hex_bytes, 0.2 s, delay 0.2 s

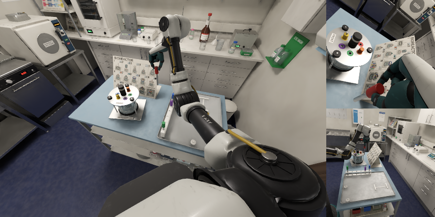R -36 322 570, -1 100 -1, -91 -1 43, 6, tips 15 34 124, 15 64 125, 7 45 63, -10 43 56, -22 41 51. Base. Head -25 50. Camera 688, 0 77 64, 100 0 0

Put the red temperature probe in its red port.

800800800800800800FFF800800800800800800800800800800800800800800800800800800800800
